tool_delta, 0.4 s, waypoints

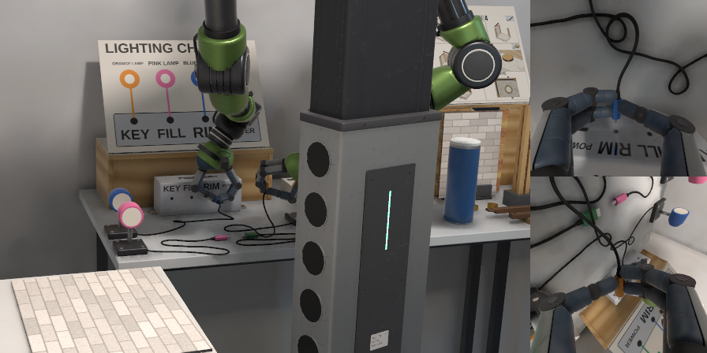R 14 544 1975, -77 57 28, -64 -72 -28, 4, tips 0 -10 126, 12 10 130, -12 12 130. L -97 601 2062, 6 100 -3, -96 5 -28, 2, tips 0 7 126, 12 -11 130, -12 -13 130. Base. Camera 644, 1 25 97, 100 -4 0

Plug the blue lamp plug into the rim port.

R500500500500500500496t500514490i500487492m500486491 L495500503500500499498t500486490i500514492m500514493 B500500500
